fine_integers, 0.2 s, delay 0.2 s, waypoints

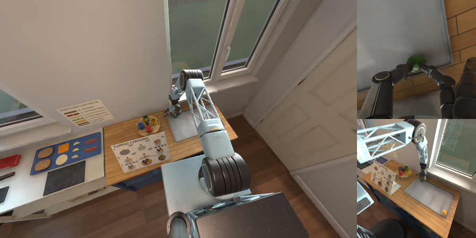R 814 30 39, 0 -1 -100, 30 95 -1, 14, tips 0 -20 176, 30 121 160, 0 18 179, -30 122 160. Base. Camera 9 187 1168, 54 -13 -83, -24 -97 0
81381,2951,3939,4796,31028,-193,1435,0,-2014,17617,3034,12131,16005,0,1751,17855,-3034,12179,15965,0,0,0

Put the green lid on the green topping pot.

81381,2951,4739,4806,31104,-46,0,0,-1459,17374,3034,11170,16779,0,883,17499,-3034,11176,16754,13,2,-1
